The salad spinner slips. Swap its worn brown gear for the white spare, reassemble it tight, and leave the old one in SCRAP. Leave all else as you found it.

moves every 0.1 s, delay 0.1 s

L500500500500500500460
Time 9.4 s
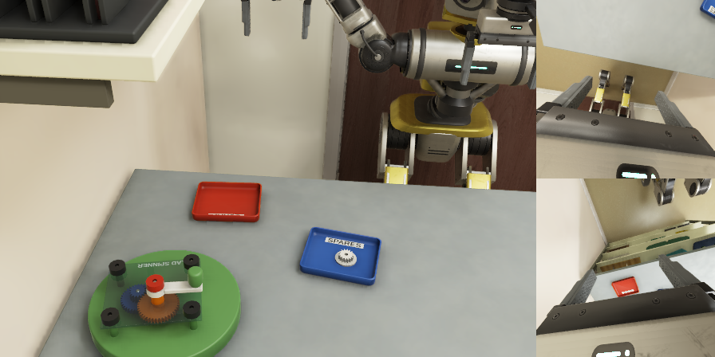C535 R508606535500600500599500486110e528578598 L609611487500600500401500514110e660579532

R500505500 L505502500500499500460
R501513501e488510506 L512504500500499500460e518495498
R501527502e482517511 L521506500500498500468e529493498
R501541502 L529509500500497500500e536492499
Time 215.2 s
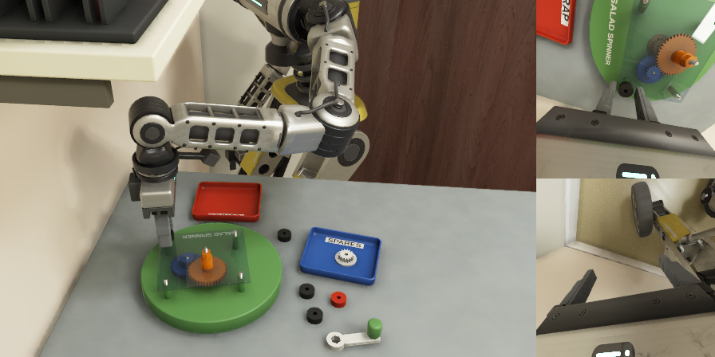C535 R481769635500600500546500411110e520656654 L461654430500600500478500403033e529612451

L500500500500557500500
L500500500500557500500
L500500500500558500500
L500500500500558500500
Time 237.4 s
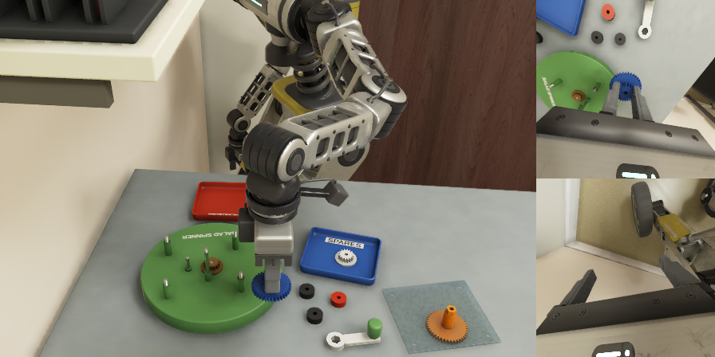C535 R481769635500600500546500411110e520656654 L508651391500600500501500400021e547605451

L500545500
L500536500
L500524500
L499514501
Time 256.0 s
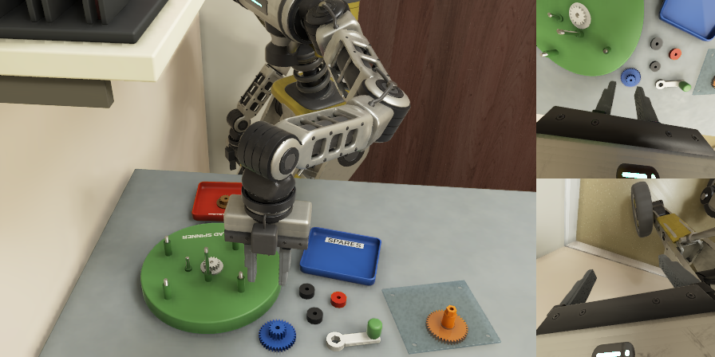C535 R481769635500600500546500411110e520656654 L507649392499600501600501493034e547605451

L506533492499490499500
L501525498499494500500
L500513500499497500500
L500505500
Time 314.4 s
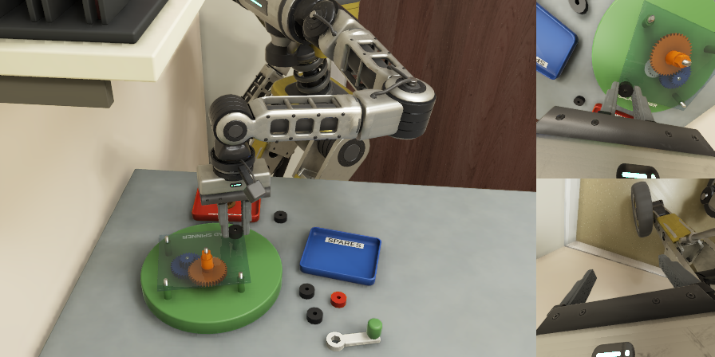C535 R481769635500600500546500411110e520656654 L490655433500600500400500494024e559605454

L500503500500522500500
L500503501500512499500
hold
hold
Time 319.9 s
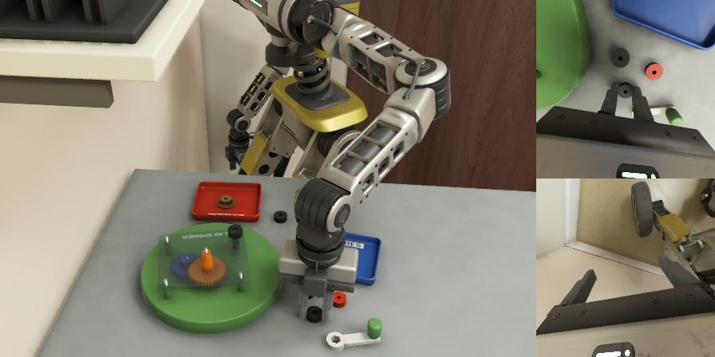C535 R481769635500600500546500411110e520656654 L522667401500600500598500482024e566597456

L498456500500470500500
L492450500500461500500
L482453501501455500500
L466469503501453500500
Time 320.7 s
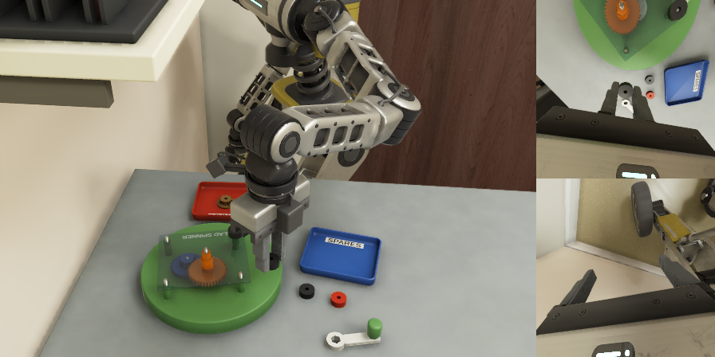C535 R481769635500600500546500411110e520656654 L495642403500600500548500588024e543610451

L441500504500459500500e446500500
L444500504500461500500
L450500504499465500500
L463501503499474500500
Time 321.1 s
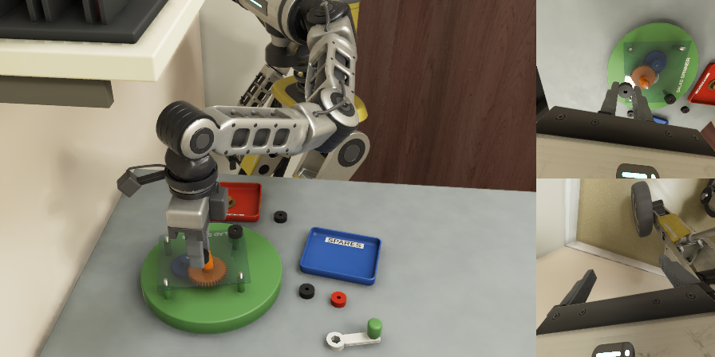C535 R481769635500600500546500411110e520656655 L473642404500600501498499600024e519609452

L477501501499484500500
L490500500500492501500
L497500500
hold
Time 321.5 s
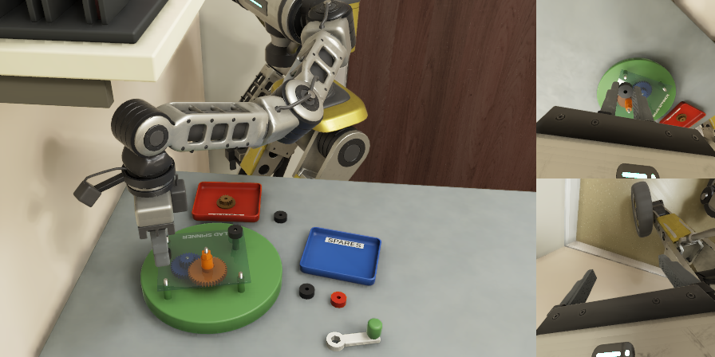C535 R481769635500600500546500411110e520656655 L464642405500600500476500597024e513607454

hold
L500506500
L500514500
L500521499
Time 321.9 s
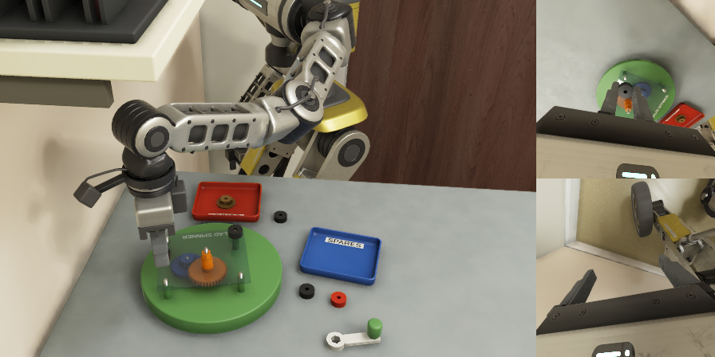C535 R481769635500600500546500411110e520656655 L464644405500600500477500597024e514609454

L500524499
L500519500
L500512500
L500507500
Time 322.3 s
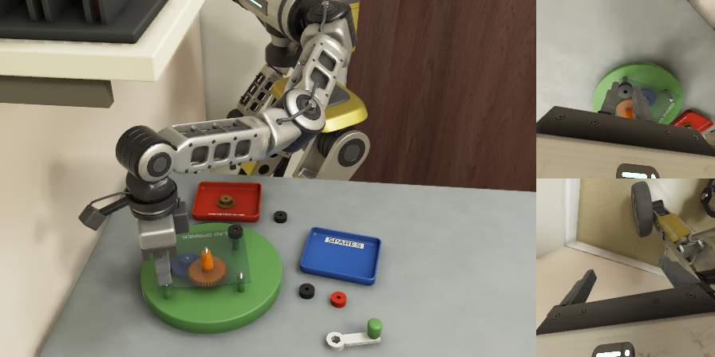C535 R481769635500600500546500411110e520656655 L464653404500600500477500597024e515612454

L500505500
L500503500
L500501500500500500500
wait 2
L500501500500524500500
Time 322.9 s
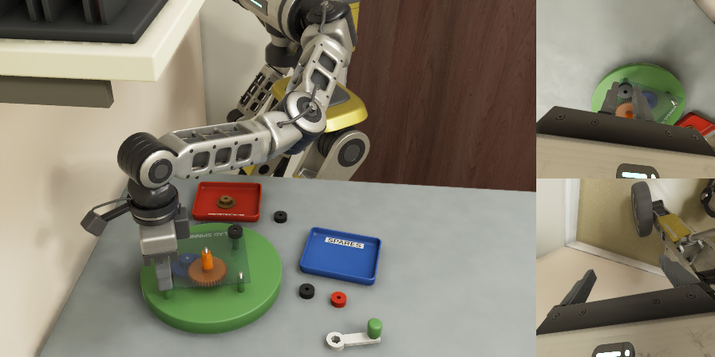C535 R481769635500600500546500411110e520656655 L464654404500600500477500597024e515613454

L500501500500548500500
L500501500500557500500
L500501500500558500500
L500501499500558500500
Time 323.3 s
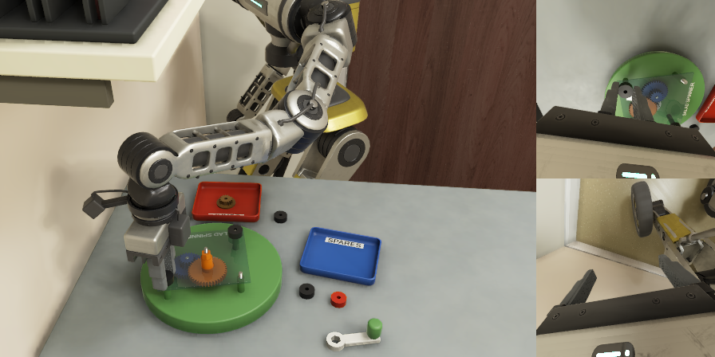C535 R481769635500600500546500411110e520656655 L464654405500600500553500585024e516612454

L500502499500557500500
L500502499500557500500
L500502499500558500500
L499502499500558500500
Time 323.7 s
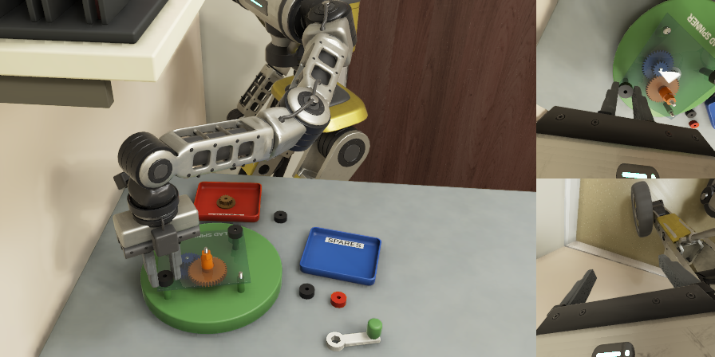C535 R481769635500600500546500411110e520656655 L465654405500600500597500525024e517610453

L499502499500557500500
L499502499500557500500
L499502499500558500500
L499502499500558500500
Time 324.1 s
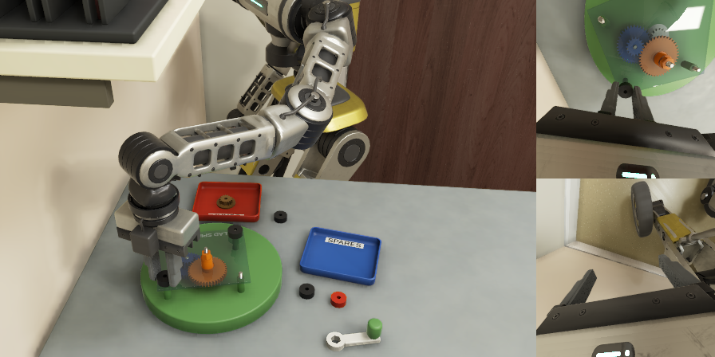C535 R481769635500600500546500411110e520656655 L465654405500600500582500442024e517609453

L499502499500558500500
L499502499500558500500
L498502499500558500500
L498502500500558500500
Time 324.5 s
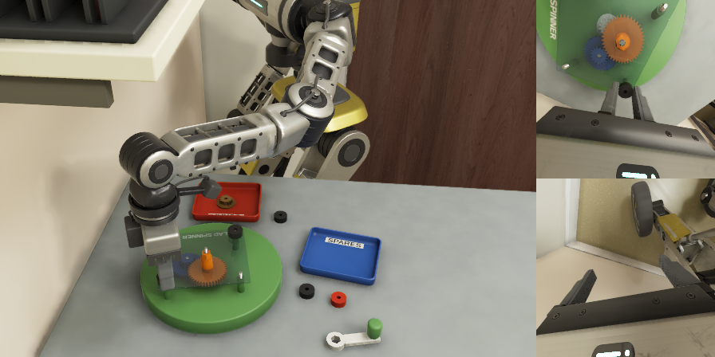C535 R481769635500600500546500411110e520656655 L465654404500600500497500400024e518608452

L498502500500557500500
L498502500500558500500
L499502500500558500500
L499502500500558500500
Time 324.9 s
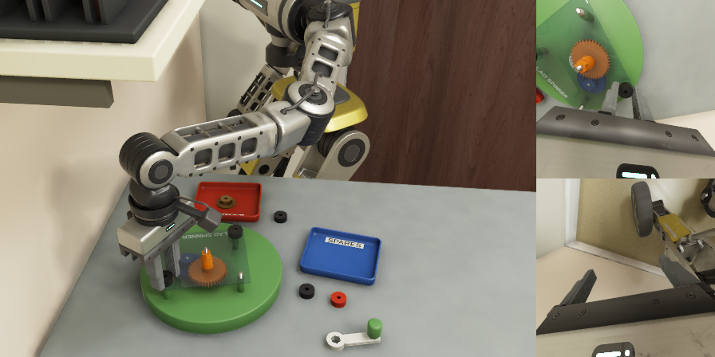C535 R481769635500600500546500411110e520656655 L465654404500600500421500438024e518607452

L499502501500558500500
L499502501500558500500
L499502501500554500500
L499502501500533499500
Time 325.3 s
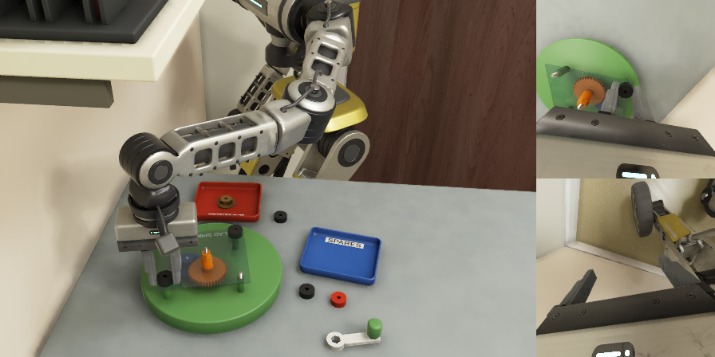C535 R481769635500600500546500411110e520656655 L465654404500600500400500509024e518606452

L500502501500512499500
L500502501500502500500
hold
hold
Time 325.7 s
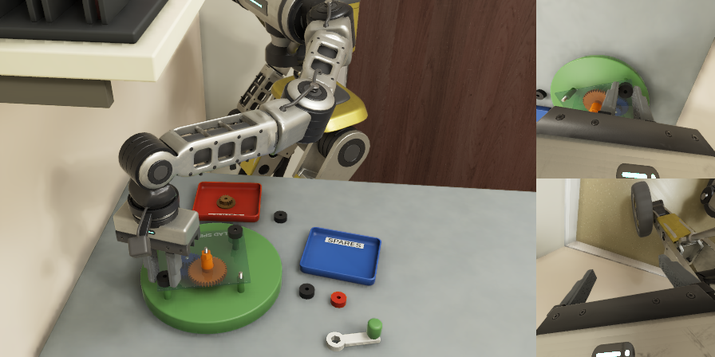C535 R481769635500600500546500411110e520656655 L465654404500600500404500529024e518606452

L500500500500500500500
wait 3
L500500500500500500510
L500500500500500500509
L500500500500498500500
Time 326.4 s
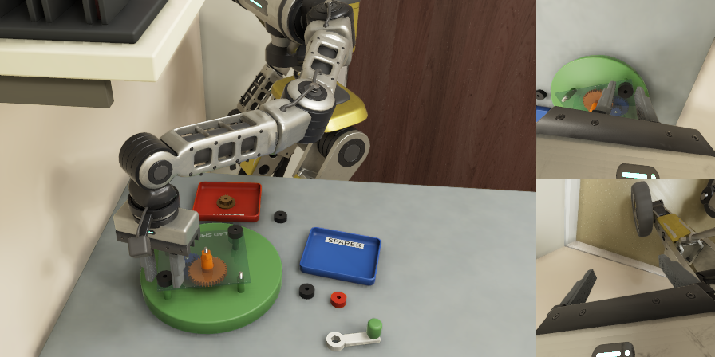C535 R481769635500600500546500411110e520656655 L465654404500600500404500529033e518606452

L500500500500479500500
L500500501500457500500
L500500501500446500500
L500501500500443500500
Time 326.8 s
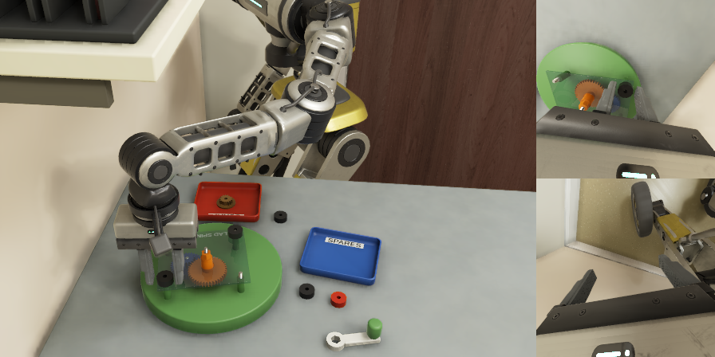C535 R481769635500600500546500411110e520656655 L465654404500600500403500476033e519607452

L500501500500442500500
L500500500500442500500
L500500500500442500500
L500500500500442500500
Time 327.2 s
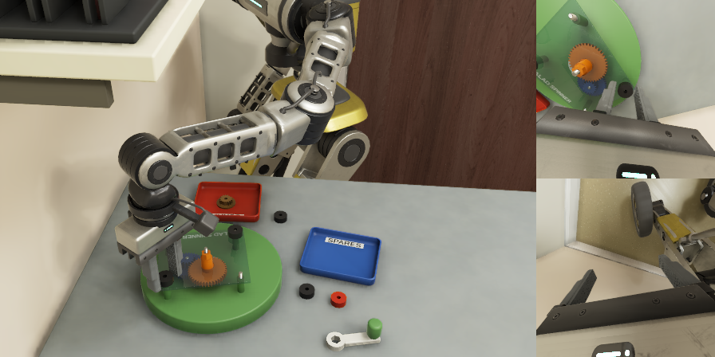C535 R481769635500600500546500411110e520656655 L465654404500600500456500410033e518607452

L500500500500443500500
L499500500500443500500
L500500500500442500500
L500500500500442500500
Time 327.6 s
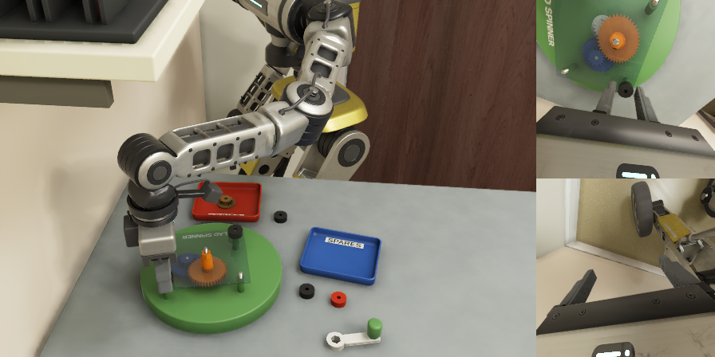C535 R481769635500600500546500411110e520656655 L464654405500600500541500409033e517608452

L500500500500443500500
L500500500500443500500
L500500500499442500500
L500500500499442500500
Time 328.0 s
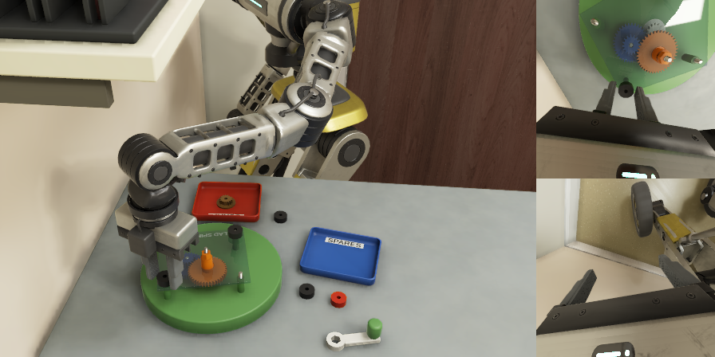C535 R481769635500600500546500411110e520656655 L464654404500600500599500483033e518609453

L501500500500443500500
L500500500501443500500
L500500500500442500500
L500500500500442500500
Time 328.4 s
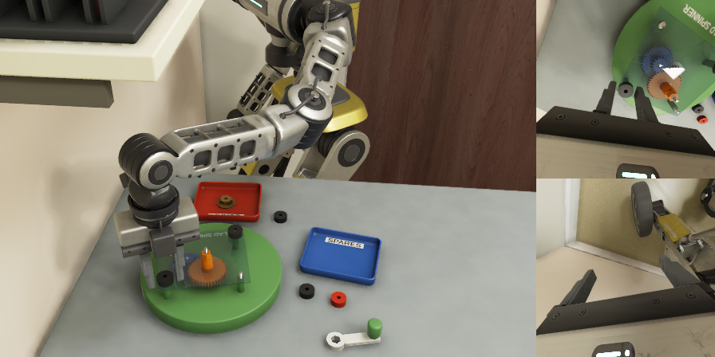C535 R481769635500600500546500411110e520656655 L464654404500600500583500556033e517609453

L500500500500443500500
L500500500500443500500e496505501
L500500500500442500500
L500501501500444500500
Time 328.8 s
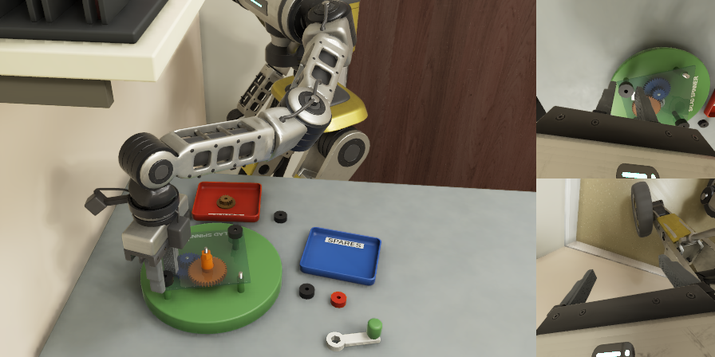C535 R481769635500600500546500411110e520656654 L465654404500600500500500600033e517611453

L500500500500462500500
L500500500500485500500
hold
hold
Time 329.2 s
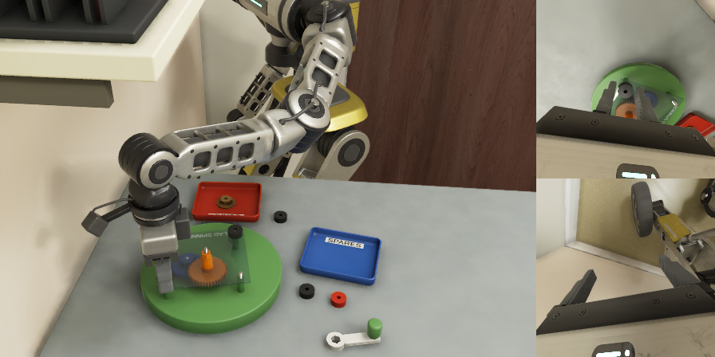C535 R481769635500600500546500411110e520656654 L465654405500600500476500597033e516612453

L500500500500500500467
hold
hold
hold
L500500500500502500500
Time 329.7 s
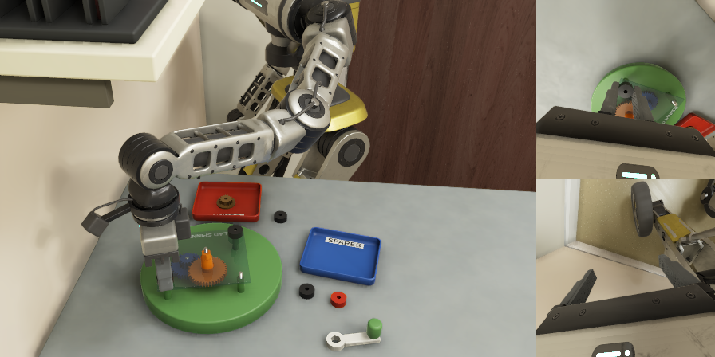C535 R481769635500600500546500411110e520656654 L465654404500600500476500597024e516612453

L500500500500520500500
L500500500500543500500
L500500500500554500500
L500500500500557500500
